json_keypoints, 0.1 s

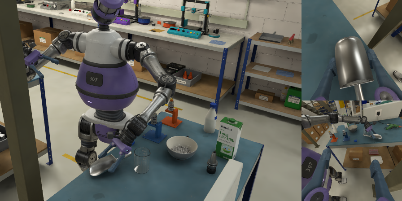R 450 -89 1216, -4 91 -41, 90 -15 -42, 100. L 686 374 939, 51 -45 -74, -49 -85 18, 74. Camera 1609 898 1762, -85 -31 -44, -37 93 5
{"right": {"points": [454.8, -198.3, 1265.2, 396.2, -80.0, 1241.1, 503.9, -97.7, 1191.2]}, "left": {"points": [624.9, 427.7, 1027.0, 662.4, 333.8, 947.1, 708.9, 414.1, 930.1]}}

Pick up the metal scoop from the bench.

{"right": {"points": [454.0, -198.5, 1265.7, 395.5, -80.2, 1241.6, 503.2, -98.0, 1191.7]}, "left": {"points": [621.9, 432.6, 1061.2, 656.8, 345.8, 974.7, 701.9, 417.5, 963.2]}}
